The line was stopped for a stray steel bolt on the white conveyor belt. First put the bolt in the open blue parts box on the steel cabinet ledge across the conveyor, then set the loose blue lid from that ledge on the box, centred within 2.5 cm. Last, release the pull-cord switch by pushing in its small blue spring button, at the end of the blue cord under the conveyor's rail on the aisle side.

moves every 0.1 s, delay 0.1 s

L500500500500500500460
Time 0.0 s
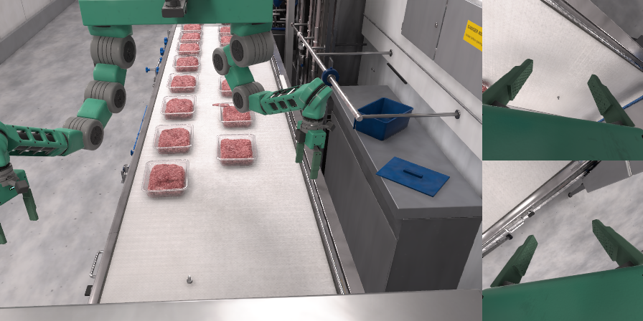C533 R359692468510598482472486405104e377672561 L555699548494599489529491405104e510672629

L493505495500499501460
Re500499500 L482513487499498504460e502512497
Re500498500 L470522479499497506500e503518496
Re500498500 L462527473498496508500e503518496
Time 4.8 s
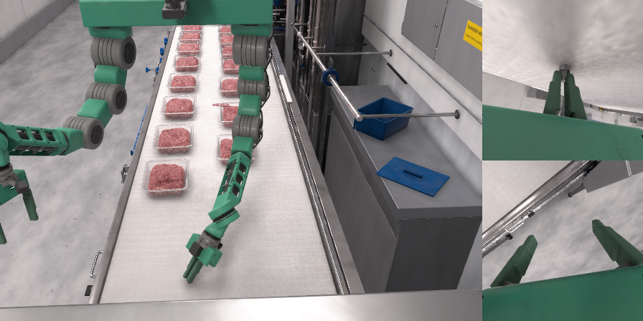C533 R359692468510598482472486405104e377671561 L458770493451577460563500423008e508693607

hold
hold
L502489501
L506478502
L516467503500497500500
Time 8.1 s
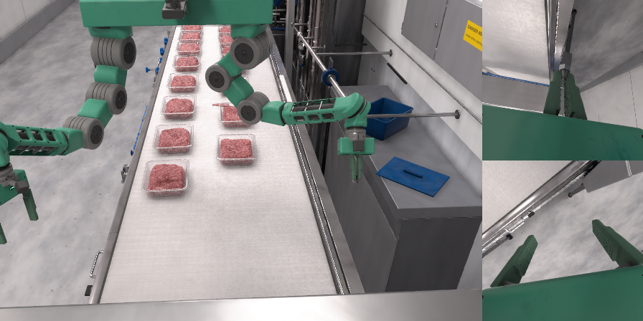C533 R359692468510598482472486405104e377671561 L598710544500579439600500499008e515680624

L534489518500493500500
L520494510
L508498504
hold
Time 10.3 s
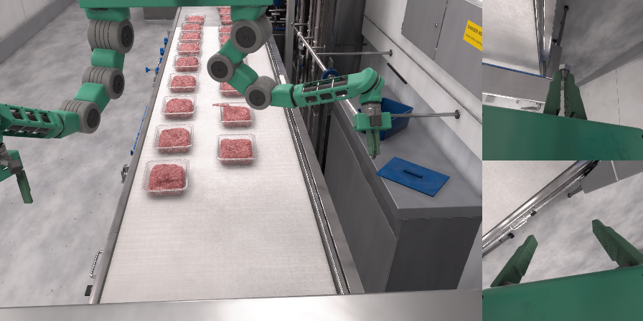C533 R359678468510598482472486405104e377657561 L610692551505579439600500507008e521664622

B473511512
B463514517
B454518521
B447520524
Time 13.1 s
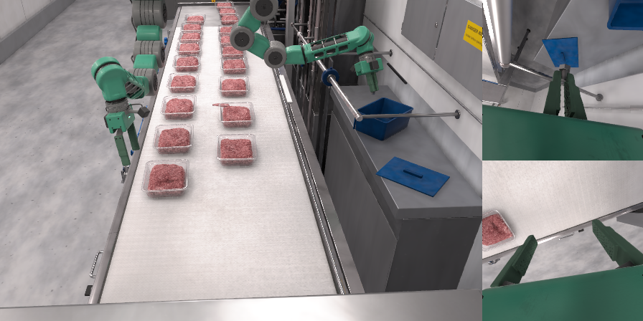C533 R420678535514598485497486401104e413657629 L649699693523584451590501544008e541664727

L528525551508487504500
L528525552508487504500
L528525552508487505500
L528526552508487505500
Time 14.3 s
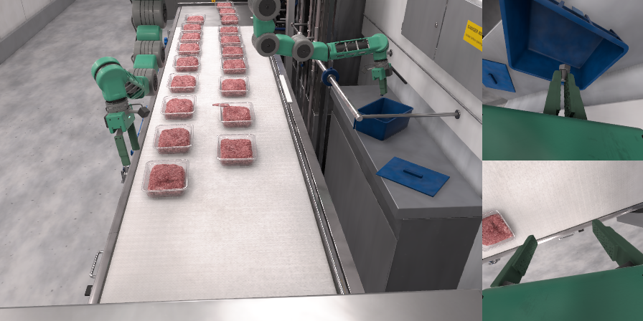C533 R420678535514598486497486401104e413657629 L675723742521596482565500576008e569660735

hold
hold
L500500499
hold
hold
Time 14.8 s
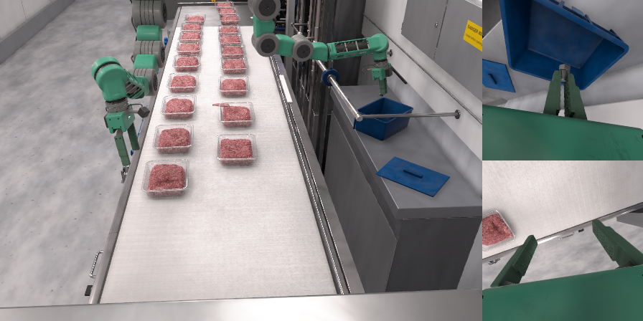C533 R420678535514598485497486401104e413657629 L675723741521596482565500576008e569660735

hold
L503514498
L505529495
L506544492
L508549492
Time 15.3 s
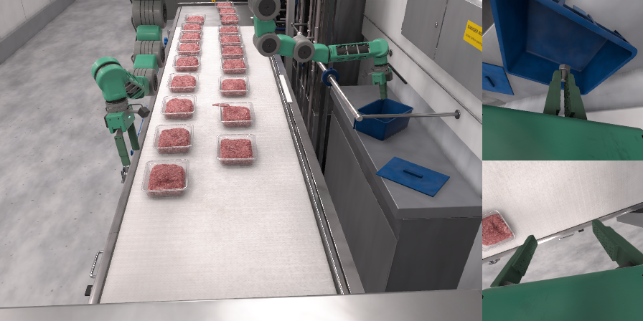C533 R420678535514598485497486401104e413657629 L676730740520596482565501576008e570661735

L509554492
L509553493501500499500
L508546493
L507538494
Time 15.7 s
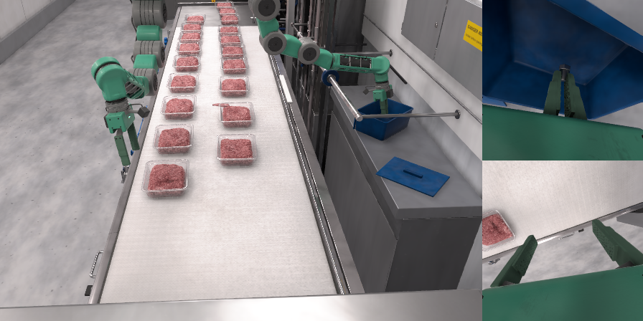C533 R420678535514598486497486401104e413657629 L679751737520596482565501576008e576663735

L506529496
L504520498
L502511499
hold
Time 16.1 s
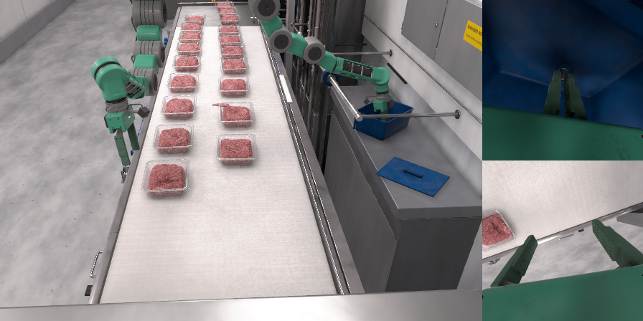C533 R420678535514598486497486401104e413657629 L681761735521596482565500576008e582662735

hold
hold
L500500500500500500522
hold
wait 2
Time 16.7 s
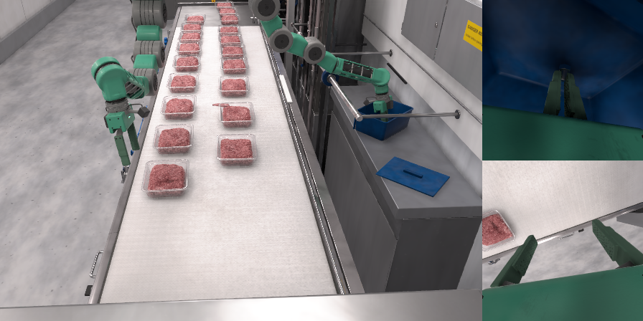C533 R420678535514598485497486401104e413657629 L681762735521596482565500576008e582663735

hold
hold
hold
hold
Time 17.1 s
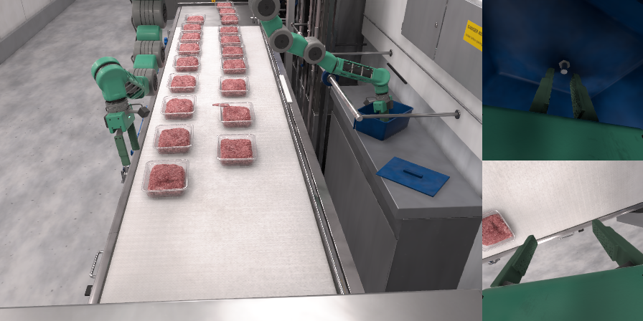C533 R420678535514598485497486401104e413657629 L681762735521596482565500576030e582663735

L500498500
L498490501e493504500
L497480503e487506500
L495468505
L494460506
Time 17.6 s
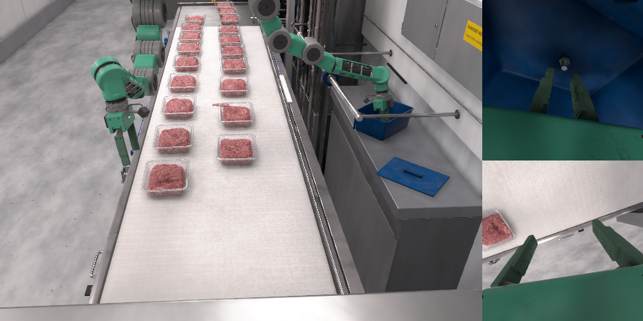C533 R420678535514598485497486401104e413656629 L681758736521596482565500576030e580664734

L492452507
L491449507499500501540
L491445508498501499540
L493445508497502497540
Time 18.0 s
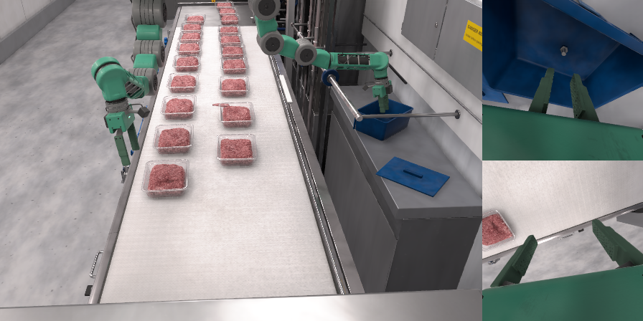C533 R420678535514598485497486401104e413656629 L678740738522596482565499576030e572664734

L493445509494504494540
L495445508491506492540
L496443508489507490540
L496443508489507490540
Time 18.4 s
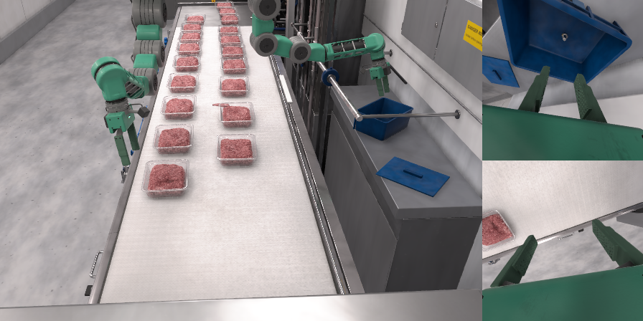C533 R420678535514598485497486401104e413656629 L675719742528593475568499573049e565662736

L497445507489506490540
L497448506489505491500
L497455505489505492500
L497464504491504493500
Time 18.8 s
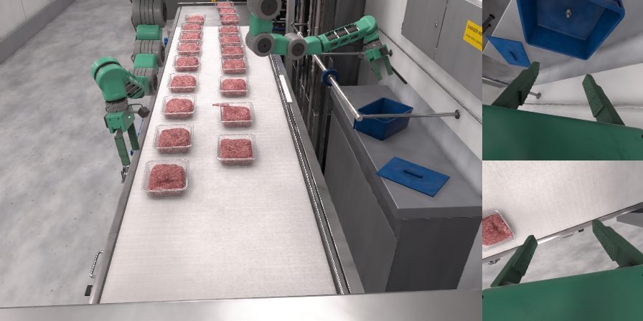C533 R420678535514598485497486401104e413656629 L674697745538583459574499567085e562659739

L499479502
hold
L500499500499500500500
hold
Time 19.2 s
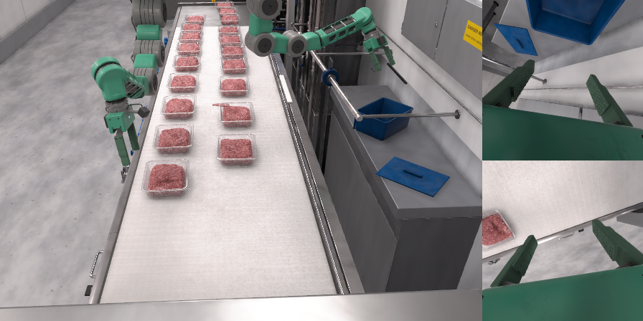C533 R420678535514598485497486401104e413656629 L673687746541577452576500565098e561657741

hold
B503500496
B509500487
B518499472
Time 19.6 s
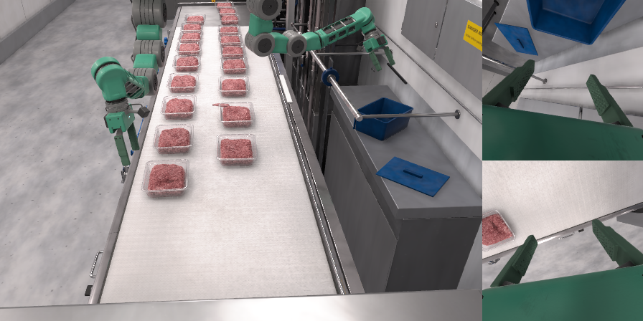C533 R420678535514598486497486401104e413656629 L673688745541577451576500565098e561657740

B527496457
B535493444
B542491434
B547492427
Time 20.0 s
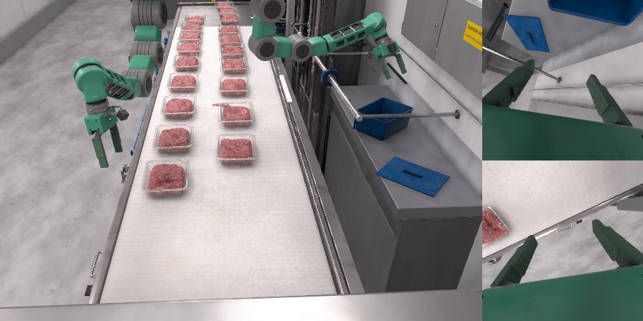C533 R402678532513598484486486402104e406656626 L677687713535577447583500556098e566657720

B550495423
B550498424
B548500427
B543501434
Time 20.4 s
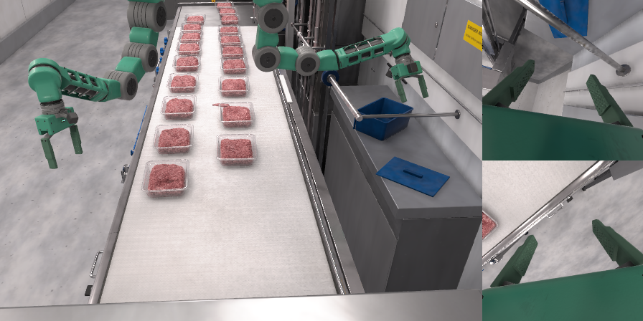C533 R365678530509598481463486408104e390656621 L676688640522577440594500534098e569657670

B536501444
B528501456
B520501470
B510501485
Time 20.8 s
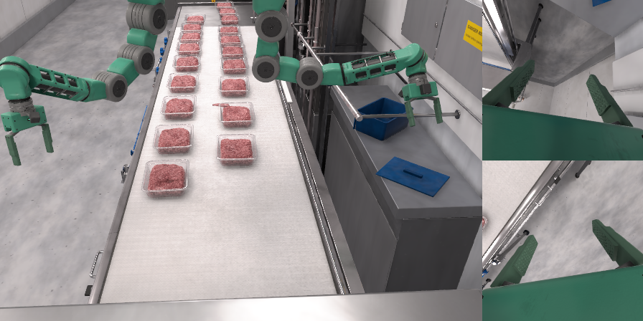C533 R345678534506598480451486414104e384656621 L668688599513577438598500521098e567657648

hold
hold
hold
L500500499
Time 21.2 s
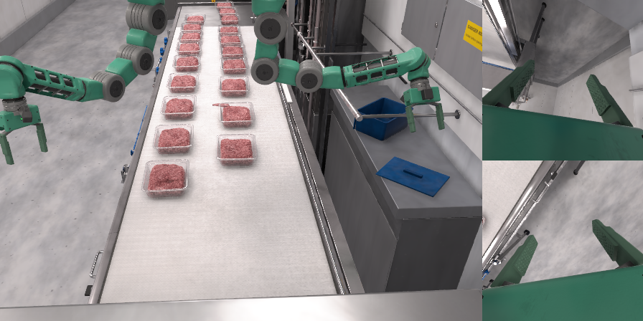C533 R342678535505598480448486415104e383656620 L666688592512577437598500518098e567657643

hold
hold
L500507504504503501500
L500515509509506501500
L501522513514509502500
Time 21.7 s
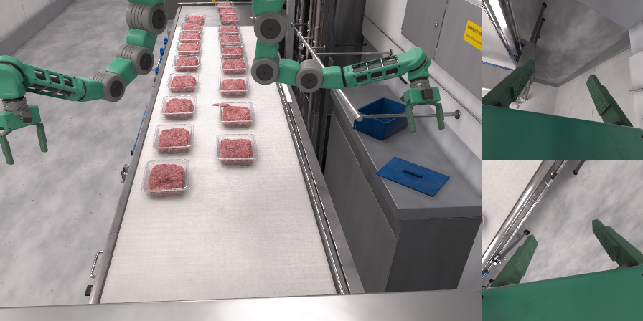C533 R342678535505598480448486415104e383656620 L666688592511578438599500517098e567657643

L502524515517510501500
L502526516518511501500
L502526517518511500500
L502526518518511500500
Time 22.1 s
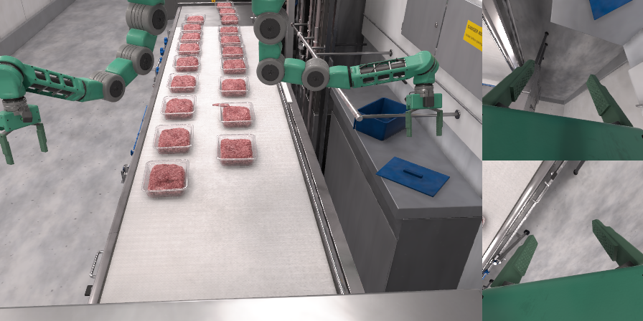C533 R342678535505598480448486415104e383656620 L667698598502589455600500504098e573654641

L502525517518511499500
L502525516518511498500
L503525516517512497500
L504524516517512497500
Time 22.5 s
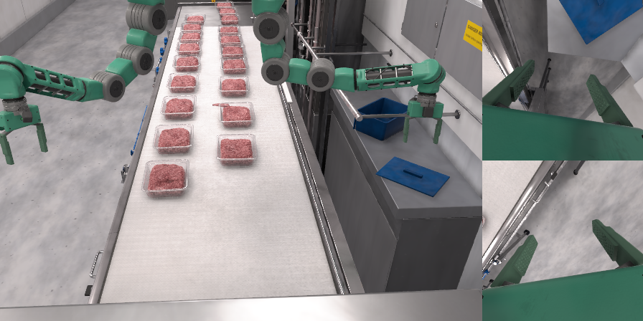C533 R342678535505598480448486415104e383656620 L667708604497597478599500489098e577654638

L505522516517512496500
L504521515517512495500
L504522515517512495500
L505522516517512494500
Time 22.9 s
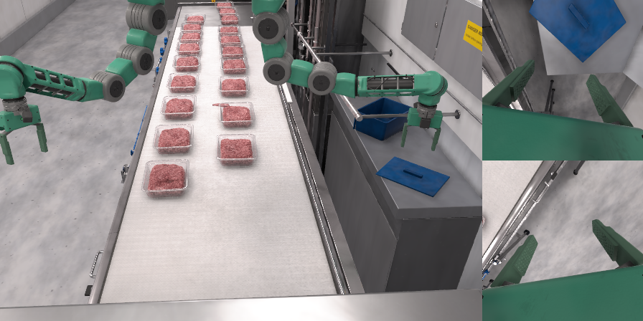C533 R342678535505598480448486416104e383656620 L669718611501600504595500470098e577657634

L507521516517512493500
L506521515516512492500
L506521514515512492500
L506521515515512491500
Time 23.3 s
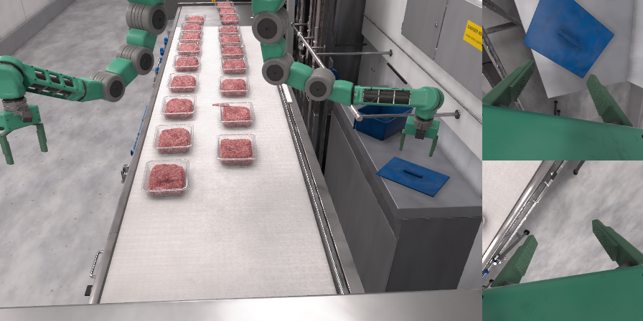C533 R342678535505598480448486416104e383656620 L671725617510597522590500457098e575661633

L507521515515512491500
L507521514514511490500
L507520513513511490500
L506517512511510491500
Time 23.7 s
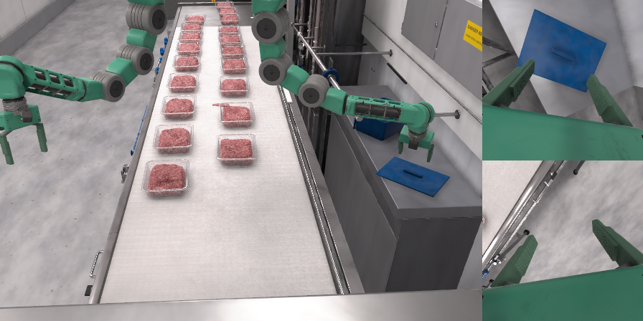C533 R342678535505598480448486416104e383656620 L674733623526589538582500443098e570668633

L505514510509508492500
hold
L501503501502502498500
hold
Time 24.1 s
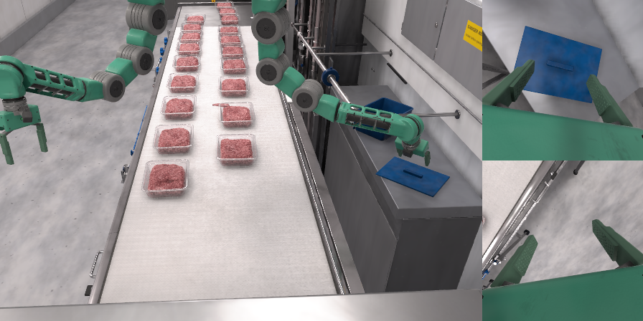C533 R342678535505598480448486416104e383656620 L676739626539580545575500434098e565672633

L500500500
hold
L502507503
L506517507
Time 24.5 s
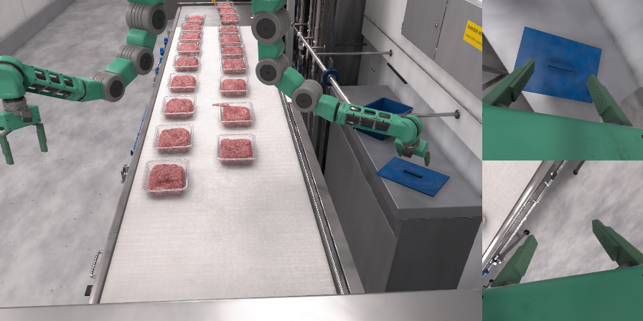C533 R342678535505598480448486416104e383656620 L676739626540580545575500434098e565672634

L509529512
L512535515
L512535515
L511530513500500499500
